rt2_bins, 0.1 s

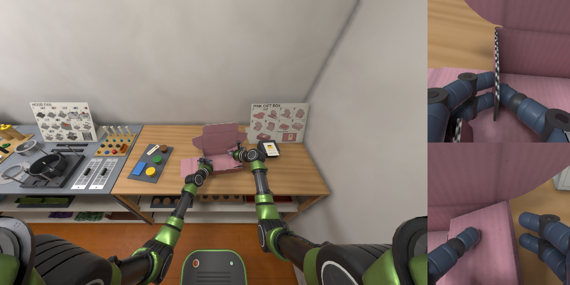R 715 -155 83, 77 -2 -64, 9 -99 14, 39, tips 0 -28 145, 12 28 147, -12 28 147. L 666 62 44, 87 13 -47, 14 -99 -1, 0, tips 0 4 143, 12 -10 146, -12 -9 146. Base. Head 0 48. Camera 110 0 838, 67 0 -74, 0 -100 0

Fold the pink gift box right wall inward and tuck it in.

0 128 129 128 134 132 130 173 128 128 128 128 128 128 128 128 128 128 128 128 128 128 128 254 128 128 128 128 128 128 128 128 128 128 128 128 128 128
